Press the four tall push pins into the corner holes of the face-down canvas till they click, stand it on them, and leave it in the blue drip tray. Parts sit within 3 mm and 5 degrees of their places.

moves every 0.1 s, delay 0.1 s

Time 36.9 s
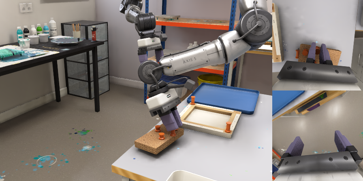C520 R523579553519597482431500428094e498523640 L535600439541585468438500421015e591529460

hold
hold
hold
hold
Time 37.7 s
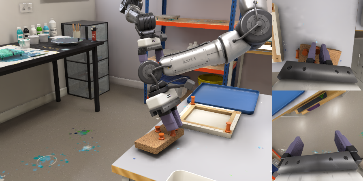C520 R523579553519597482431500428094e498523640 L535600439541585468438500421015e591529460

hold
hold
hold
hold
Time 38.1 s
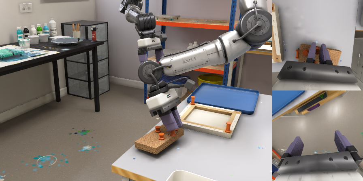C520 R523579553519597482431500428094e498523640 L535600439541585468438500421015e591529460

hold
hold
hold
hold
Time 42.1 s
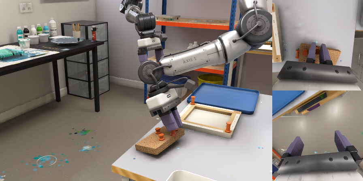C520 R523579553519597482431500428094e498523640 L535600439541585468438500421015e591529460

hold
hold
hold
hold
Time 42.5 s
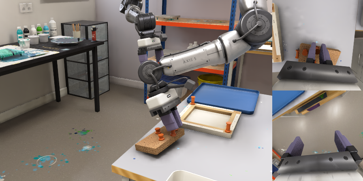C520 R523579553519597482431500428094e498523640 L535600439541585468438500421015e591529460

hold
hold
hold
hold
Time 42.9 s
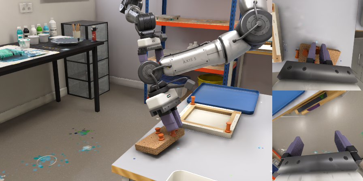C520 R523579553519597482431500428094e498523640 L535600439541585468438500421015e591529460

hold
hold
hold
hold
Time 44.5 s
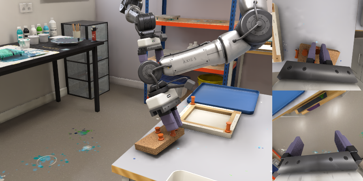C520 R523579553519597482431500428094e498523640 L535600439541585468438500421015e591529460

hold
hold
hold
hold
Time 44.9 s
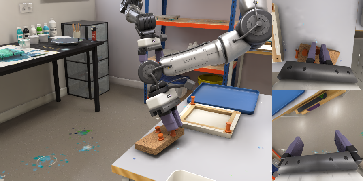C520 R523579553519597482431500428094e498523640 L535600439541585468438500421015e591529460

hold
L502503494501500501500
L504505488502500503500
L506508484503500504500
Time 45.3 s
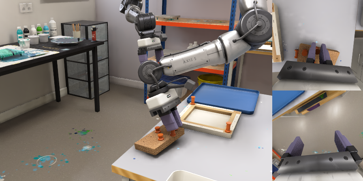C520 R523579553518597482431500428094e498523640 L535600439541586468438500421015e591529460

L506510485503500504500
L504511491
L502510496501500501510
L500507500
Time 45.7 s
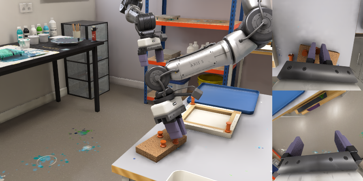C520 R523579552519597482431500428094e498523640 L537604433536589471438500421015e594528458

hold
hold
hold
hold
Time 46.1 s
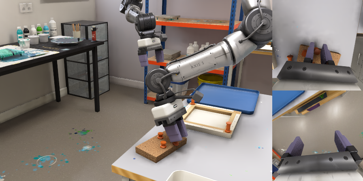C520 R523579552519597482431500428094e498523640 L537605433536589471438500421022e593528458

hold
L499499500503501503500
L498499501506503507500
L499498500509509511500
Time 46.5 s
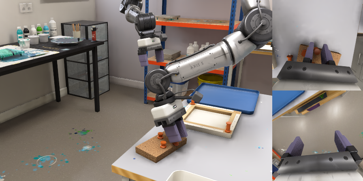C520 R523579553518597482431500428094e498523640 L537605433535590473438500422025e593528458

L499499501512517513500e525489486
L498499501514525513500
L498500500515529511500
L498500501514532509500
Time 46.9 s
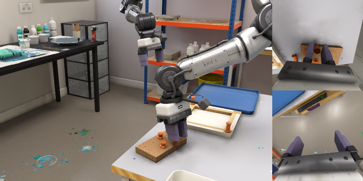C520 R523579553519597482431500428094e498523640 L537605434518597481426500433025e602524453

L500500501512533506500
L500500500510534503500
L499500499507535502500
L498500500504536501500
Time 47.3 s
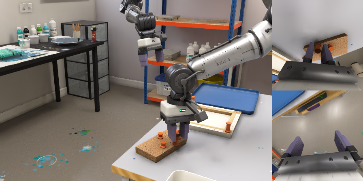C520 R524579553519597482431500428094e498523640 L536605434501600497402500479025e606519447

L500500501502536500500
R500500500 L499500500500536500500
L500501500500535500500e494491488
L499504500500531500500
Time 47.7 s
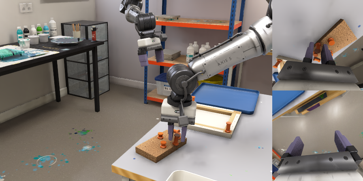C520 R523579553519597482431500428094e498523640 L536605434499600500404499529025e605515442

L500507500500524500500
L500510500500515500500
L501511501500507500500
hold
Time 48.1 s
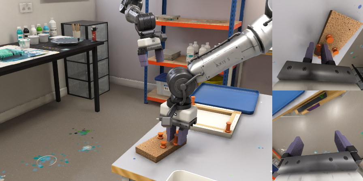C520 R523579552518597482431500428094e498523640 L536607434500600500420499560025e602514440

L499502500
hold
hold
hold
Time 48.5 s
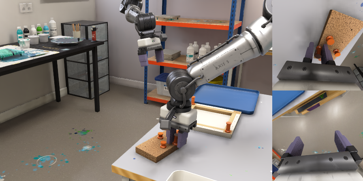C520 R523579552518597482431500428094e498523640 L535609434499600501421499562025e601514440

hold
hold
hold
hold
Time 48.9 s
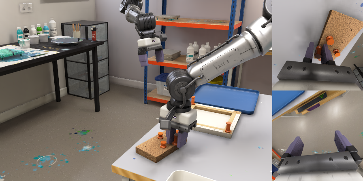C520 R523579552519597482431500428094e498523640 L535609434499600501421499562025e601514440

hold
hold
hold
hold
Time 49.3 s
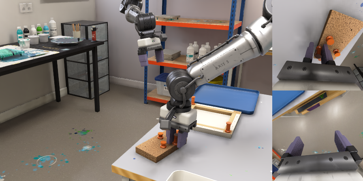C520 R523579552519597482431500428094e498523640 L535609434499600501421499561025e601514440

hold
hold
hold
hold
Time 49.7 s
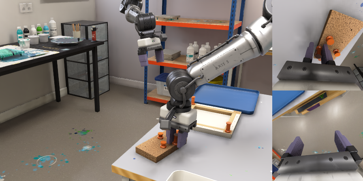C520 R523579552519597482431500428094e498523640 L535609434499600501421499561025e601514440

hold
hold
hold
hold
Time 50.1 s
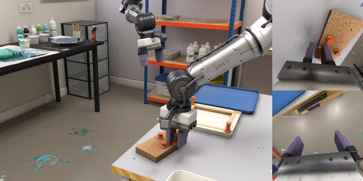C520 R523579552519597482431500428094e498523640 L535609434499600501421499561025e601514440

hold
hold
hold
hold
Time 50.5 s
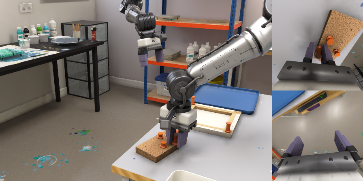C520 R523579552519597482431500428094e498523640 L535609434499600501421499561025e601514440

hold
hold
hold
hold
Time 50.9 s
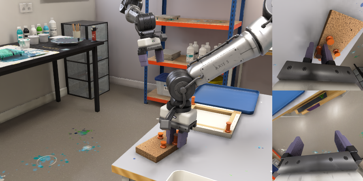C520 R523579552519597482431500428094e498523640 L535609434499600501421499561025e601514440

hold
hold
hold
hold
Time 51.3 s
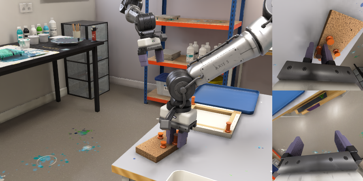C520 R523579552519597482431500428094e498523640 L535609434499600501421499561025e601514440

hold
hold
hold
hold
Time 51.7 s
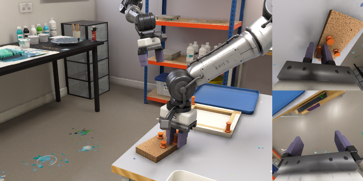C520 R523579552519597482431500428094e498523640 L535609434499600501421499561025e601514440

hold
hold
hold
hold
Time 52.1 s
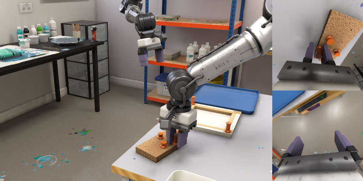C520 R523579552519597482431500428094e498523640 L535609434499600501421499561025e601514440

hold
hold
hold
hold
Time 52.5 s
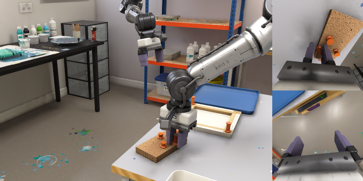C520 R523579552519597482431500428094e498523640 L535609434499600500421499561025e601514440

hold
hold
hold
hold
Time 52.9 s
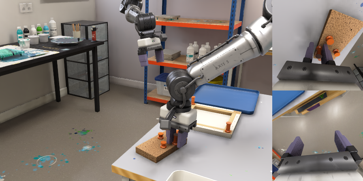C520 R523579552519597482431500428094e498523640 L535609434499600501421499561025e601514440

hold
hold
hold
hold
